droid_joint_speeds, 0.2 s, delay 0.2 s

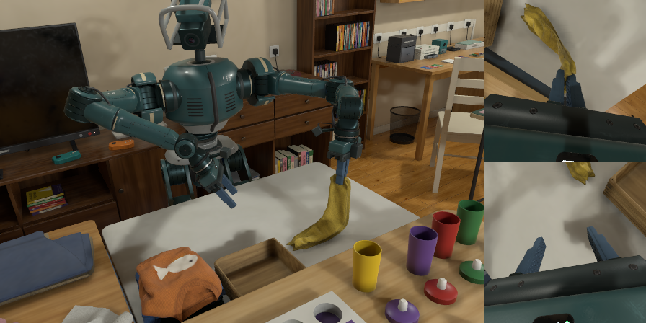R joints 110 40 -125 115 -85 30 3, 449 -61 890, 22 52 -82, 92 -39 -1, 70. L joints 88 37 -80 71 -91 91 -118, 581 229 939, 6 -11 -99, -47 87 -13, 6. Torso joints 339. Base. Camera 1445 -393 1496, -85 32 -42, 37 93 -6

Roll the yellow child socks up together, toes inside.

[0.00, 0.00, 0.00, 0.00, 0.00, 0.00, 0.00, 0.37, 0.19, -0.09, 0.06, 0.06, 0.09, 0.20, 0.18, 0.94, 0.000, 0.000, 0.000, 0.00]
